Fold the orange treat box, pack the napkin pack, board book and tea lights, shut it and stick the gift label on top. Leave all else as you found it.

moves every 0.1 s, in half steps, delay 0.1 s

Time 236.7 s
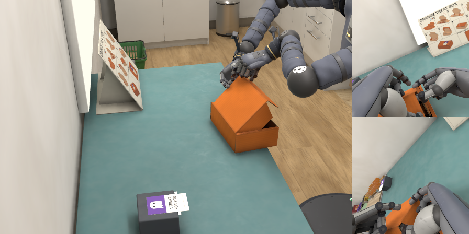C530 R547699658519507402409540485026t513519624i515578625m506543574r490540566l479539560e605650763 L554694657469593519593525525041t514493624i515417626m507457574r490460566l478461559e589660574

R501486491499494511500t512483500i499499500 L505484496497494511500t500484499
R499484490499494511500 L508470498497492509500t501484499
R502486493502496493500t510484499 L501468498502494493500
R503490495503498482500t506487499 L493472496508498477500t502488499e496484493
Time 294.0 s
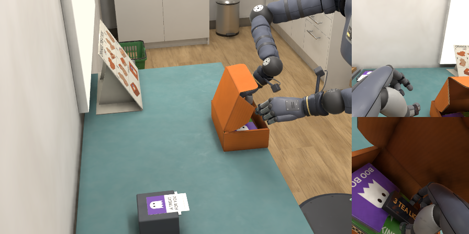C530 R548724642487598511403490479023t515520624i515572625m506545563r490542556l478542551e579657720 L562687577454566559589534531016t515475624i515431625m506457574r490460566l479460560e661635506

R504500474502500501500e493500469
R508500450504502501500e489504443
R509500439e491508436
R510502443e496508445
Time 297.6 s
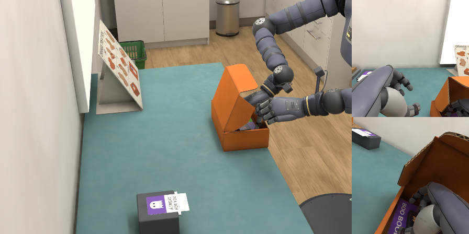C530 R554722612483594472403479487036t515511625i515581625m506544574r490540566l478539560e580666709 L562687576454566559589534531016t515475624i515431625m506457574r490460566l479460560e661636506

R504502484487498498500t500503499i500494499m500500499r500500499l501500499
R500502494t500502500i499500500m500499500r499500500l501500500
R499500498t500503500i500498500
Rt500501500i500503500m500500501
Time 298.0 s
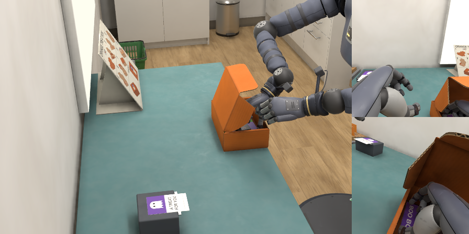C530 R555722609485592464403479488033t515513625i515578625m506543574r490540566l479539559e582670709 L562687576454566559589534531016t515475624i515431625m506457574r490460566l479460560e661636506

Rt500499500
R500502500t500499500i500502500
R500510494
R500518487500502500500e503506482
R501524489e504508484
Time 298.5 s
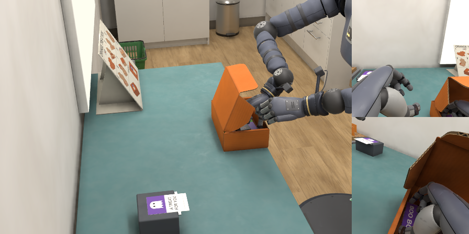C530 R555723608485592464403479488034t515513625i515580625m506544575r490540566l479539560e582670708 L562687577454566559589534531016t515475624i515431625m506457574r490460566l479460560e661636506

R499524496
R495516506
R491506513
R487502521
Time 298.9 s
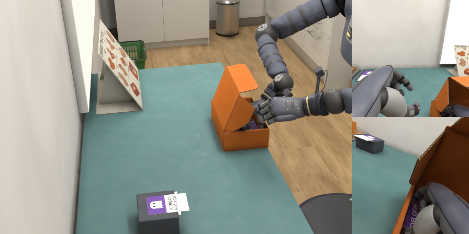C530 R554727607485592464403479489034t515513625i515580625m506544575r490540566l479539560e583672707 L562687577454566559589534531016t515475624i515431625m506457574r490460566l479460560e661635506

R485502526
R483500528
R487498525
R493488512t498501499e495486512
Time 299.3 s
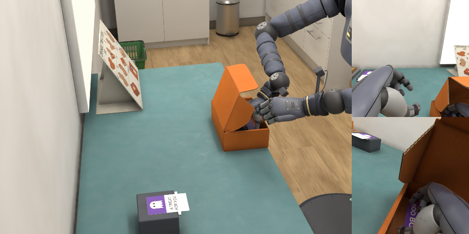C530 R551727612485592464403479489034t516513625i515580625m506544575r490540566l479539560e583671711 L562687576454566559589534531016t515475624i515431625m506457574r490460566l479460560e661635506

R502478499t497501499e492484500
R503484495
Rt499500500
Rt501500500
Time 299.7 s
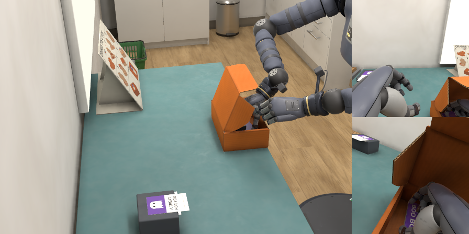C530 R551724613485592464403479489033t514514624i515580625m506544575r490540566l479539560e582669713 L562687576454566559589534531016t515475624i515431625m506457574r490460566l479460560e661635506

hold
R504494505501500504500t501504500i500496500
R516474531513504517500t500511500i500489500
R531454560526510532500t500504500i500496500m500500499r500500499e493482512
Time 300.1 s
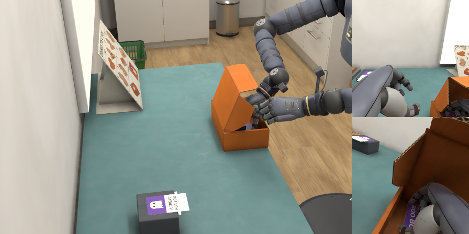C530 R551723614482592466403477489030t515516624i515578625m506544575r490540566l479539560e582669713 L562687577454566559589534531016t515475624i515431625m506457574r490460566l479460560e661635506

R544448575522510546500i500498500r501500500e498488521
R552454580511508549500t500502500i500496500e509502535
R550462589496510528500e518504559
R544470595483512505500m500500501e525496582 L499500504501496498500
